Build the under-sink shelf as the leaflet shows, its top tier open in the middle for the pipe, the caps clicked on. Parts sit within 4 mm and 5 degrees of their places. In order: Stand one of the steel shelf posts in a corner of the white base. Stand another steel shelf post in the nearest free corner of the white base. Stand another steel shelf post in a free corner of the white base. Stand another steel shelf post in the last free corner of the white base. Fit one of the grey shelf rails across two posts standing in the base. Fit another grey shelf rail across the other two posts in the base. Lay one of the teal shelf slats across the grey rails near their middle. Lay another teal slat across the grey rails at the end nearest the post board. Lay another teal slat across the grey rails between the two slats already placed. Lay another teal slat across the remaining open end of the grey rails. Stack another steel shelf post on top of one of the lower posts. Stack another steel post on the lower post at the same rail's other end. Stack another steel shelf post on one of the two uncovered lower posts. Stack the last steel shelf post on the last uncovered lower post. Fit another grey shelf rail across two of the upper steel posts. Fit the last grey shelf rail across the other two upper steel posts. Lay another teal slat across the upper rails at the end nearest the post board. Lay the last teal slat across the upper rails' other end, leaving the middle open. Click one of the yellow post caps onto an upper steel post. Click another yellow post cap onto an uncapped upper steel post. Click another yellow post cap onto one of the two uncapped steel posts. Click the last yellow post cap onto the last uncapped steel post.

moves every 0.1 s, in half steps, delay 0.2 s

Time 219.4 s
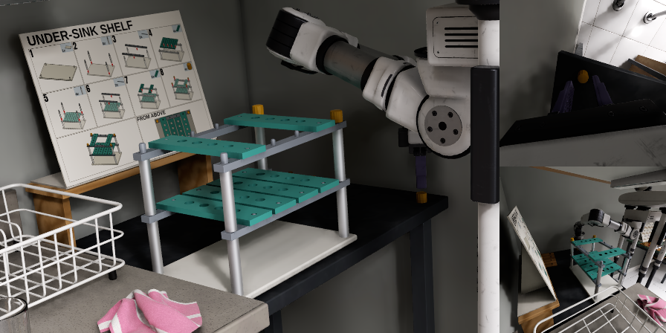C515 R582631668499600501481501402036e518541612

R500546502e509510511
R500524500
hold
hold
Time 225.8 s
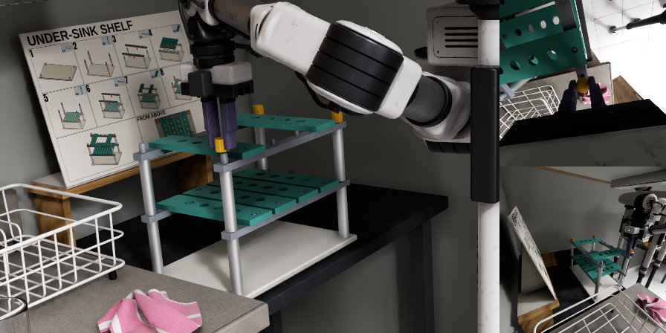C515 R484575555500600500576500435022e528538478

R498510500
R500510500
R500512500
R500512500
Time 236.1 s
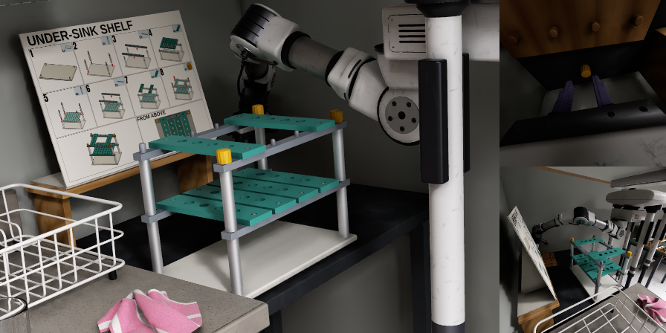C515 R484627731473593524434500424036e503540633

R500500500
hold
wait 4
R498504502
R495520507
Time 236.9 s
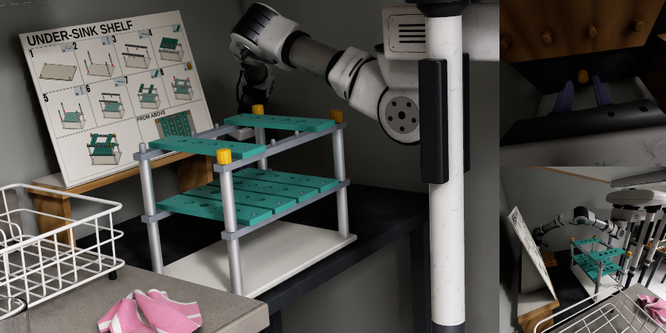C515 R483630730473593524435501424036e503540633

R489540511498498498500
R489544511
R493530507500500500500e495530507
hold
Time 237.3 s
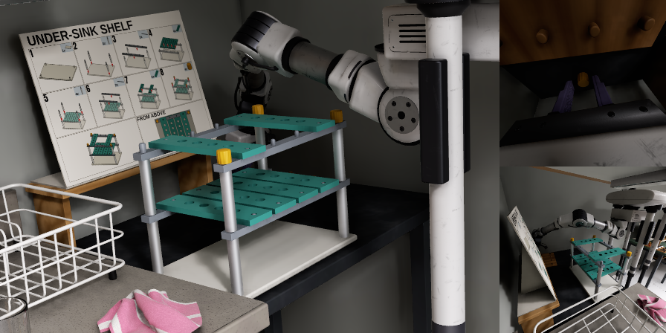C515 R482635732474594523436500424036e502544635

hold
hold
hold
R500500500500500500464
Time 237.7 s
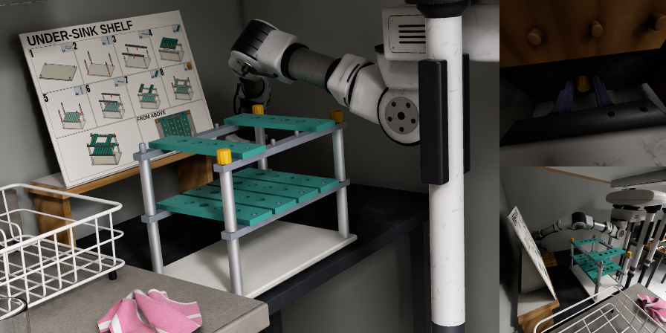C515 R481638732474594523435500424036e502548636

hold
hold
hold
hold
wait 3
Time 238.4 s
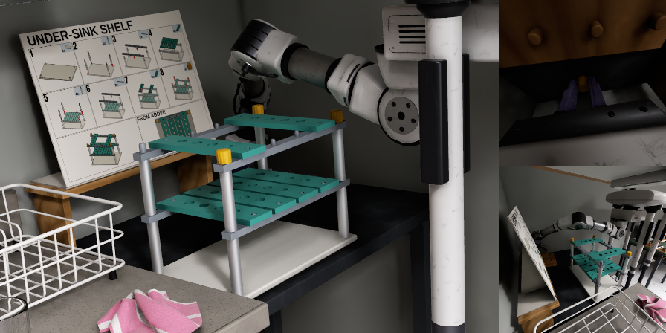C515 R481638732474594523435500424022e502548636

R500496500
R500488500
R500464500e486498485
R500430500e477496474
R497404494500498500500e474488467
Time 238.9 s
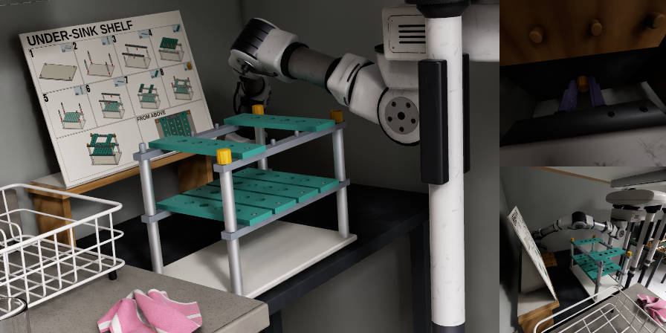C515 R481636732474594523435500424022e502547635

R498394484500496500500e482470466
R498398466500490500500e479466456
R500408446500484500500e470472445
R498424424500478498500e458486430
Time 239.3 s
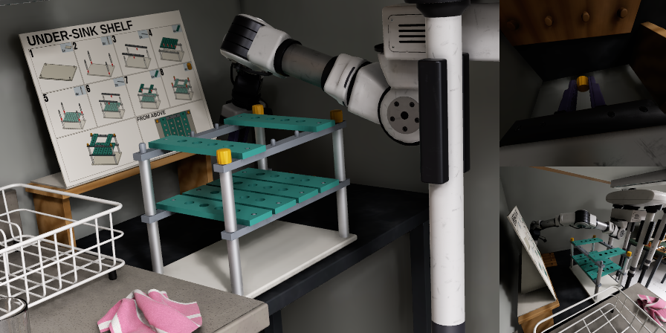C515 R481616730473594523437501422022e497544629

R494442408500472498500e454498422
R493458398498470500500e453510418
R493468392498468500500e457514418
R490472390498468500500e465508417
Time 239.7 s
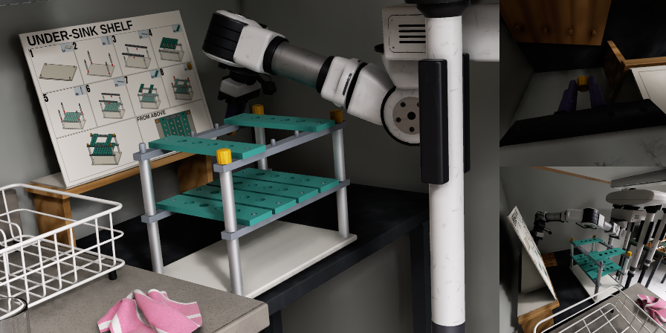C515 R480600713470594518451501413022e489540614

R486472389500468498500e475494416
R486472389500466498500e477502416
R484474389498466498500e483502417
R483476391498468498500e491492416
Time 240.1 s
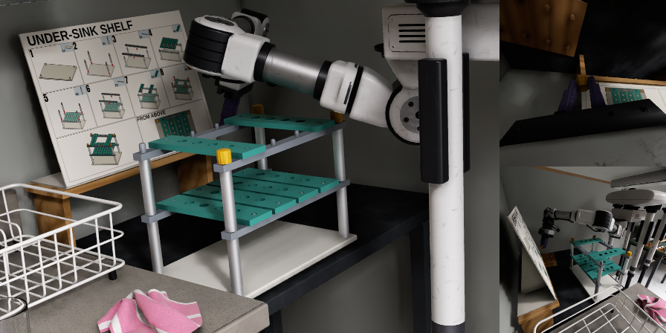C515 R478594689466594511473501404022e482541596

R481474391498468498500
R479472392498466498500
R477472392498466498500
R475472392500466500500
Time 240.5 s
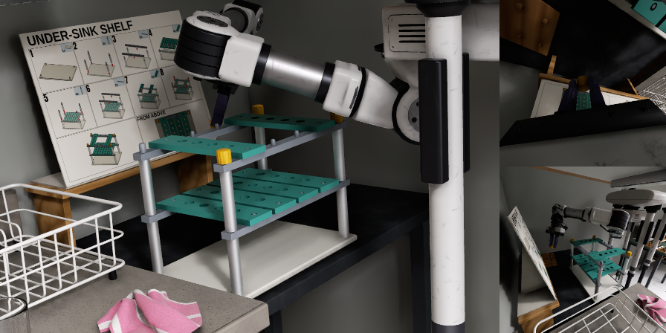C515 R474588666465594502496501400022e480539578

R473474392500466500500
R471472392498468498500
R469472395498468498500
R465472397500468500500
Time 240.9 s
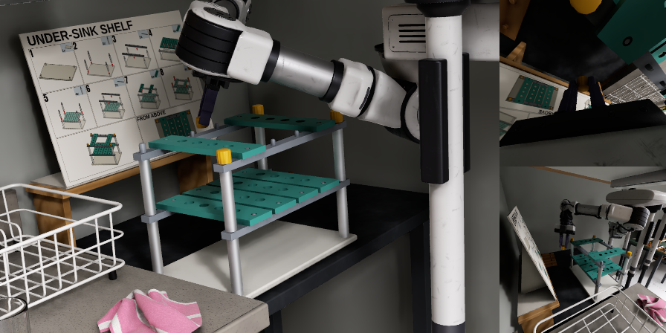C515 R469582643466594494520501402022e483535559

R463472397500468500500
R463472397498468500500
R461472398498468500500
R459472400500468500500
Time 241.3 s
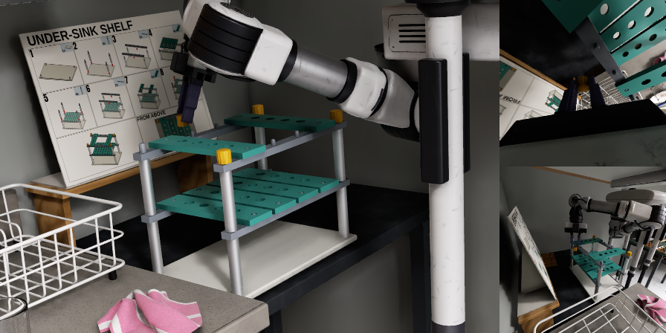C515 R461576621468594486542501409022e489533542

R457470400500468500500e529506449
R454474402500468500500e521516456
R452484403498468500500e520516460
R459500416498472500500
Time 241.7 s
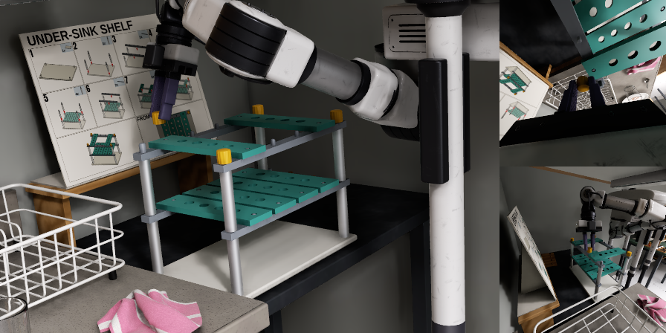C515 R453569600473594479562501422022e497532529

R472518443498480500500
R485526471500490502500
R493518489500496502500
R498506496
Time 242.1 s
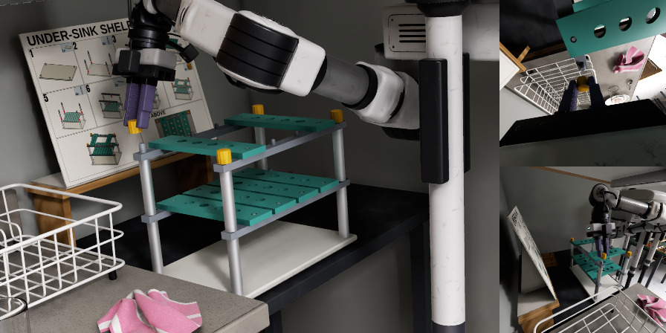C515 R445571584477594474575500434022e500535522

hold
hold
R500502500
hold
hold
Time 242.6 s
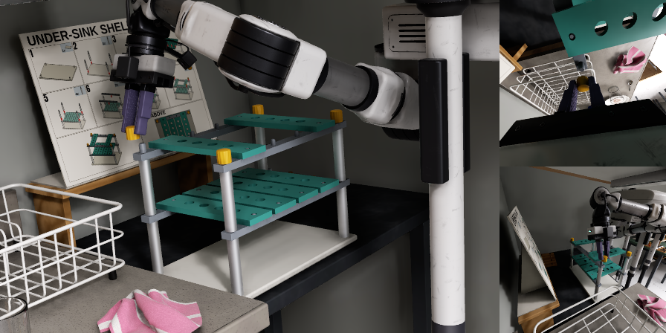C515 R445572583477594474576501435022e501537520

hold
R502500502
R507502505
R509504507500500498500
R509506507
R507506507
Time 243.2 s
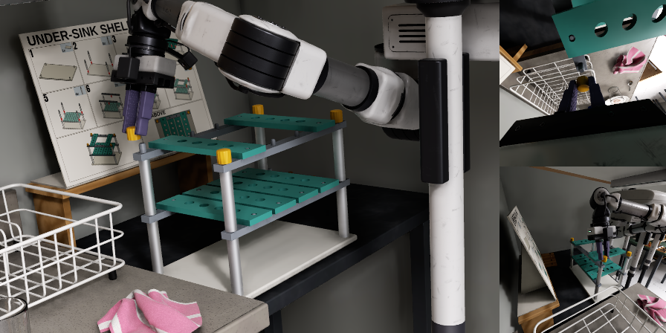C515 R445572584477594474576501435022e501537520

R507506505
R509506505
R506508503
R502510502
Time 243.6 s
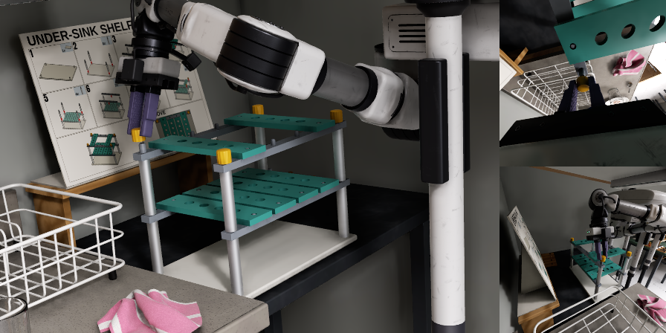C515 R447574585477594474576500435022e500537521

R500512500
R500512500
R500512500
R500512500
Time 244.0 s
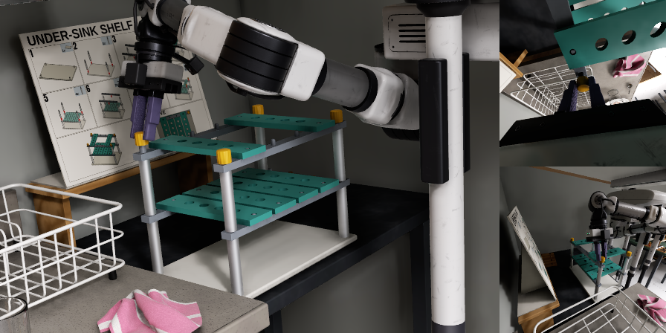C515 R448576586477594474576500435022e500538521

R500512500
R500510500
hold
hold
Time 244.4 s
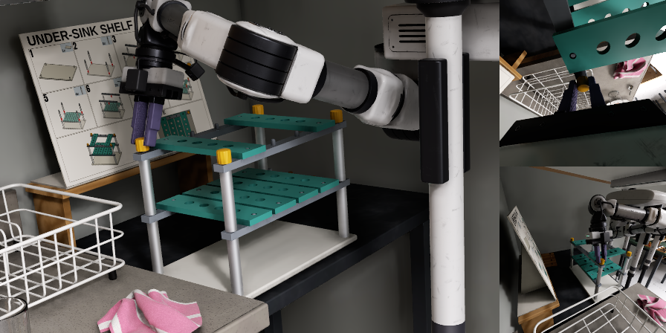C515 R448578586477594474576500435022e500539520

R500508500
R500514500
R500520500
R500526500
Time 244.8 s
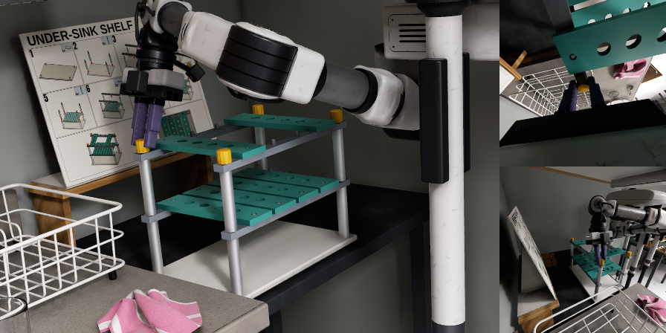C515 R448579586477594474576501435022e500539520

hold
R498522500
R498512500
R498502500
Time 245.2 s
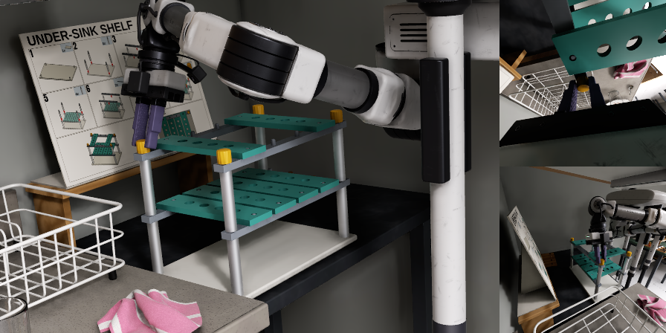C515 R448579586476593474576501435022e500539520

R498498500
hold
hold
hold
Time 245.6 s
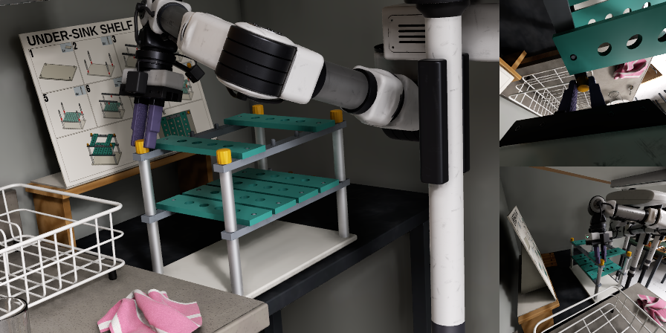C515 R448579586477594474576500435022e500539520

R500500500500500500540
R500500500500500500540
R500498500500500500540
R500498500500500500540
R500500500500500500540
R500502500500500500535
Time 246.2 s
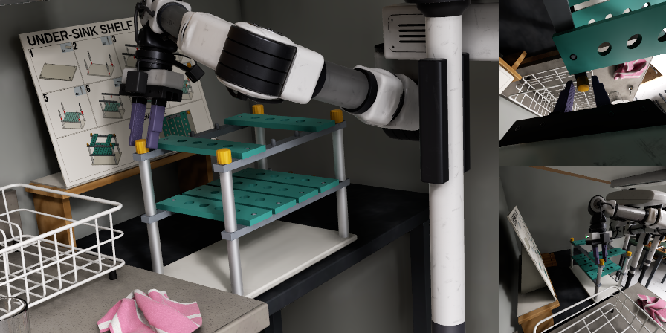C515 R448579586477594474576500435040e500539520

hold
hold
R500496500
R500480500
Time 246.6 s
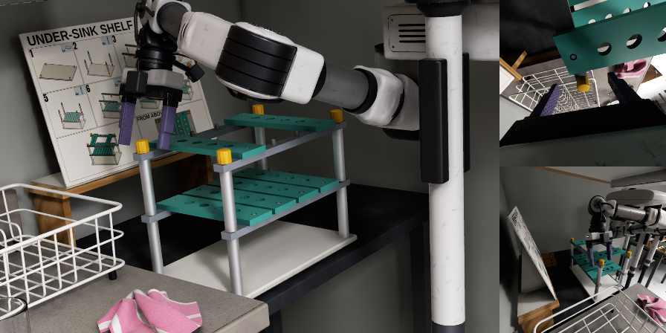C515 R448579586477594474576500435089e500539520

R500460500
R500442500
R500432502
R500440502e495488515
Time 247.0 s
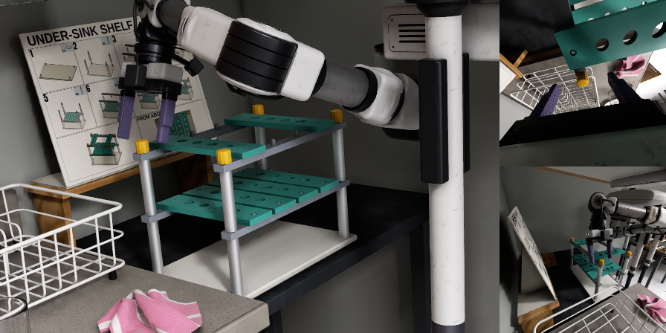C515 R448575586478594474576500435089e500537521

R500456500e493498511
R500478500
hold
R500498500
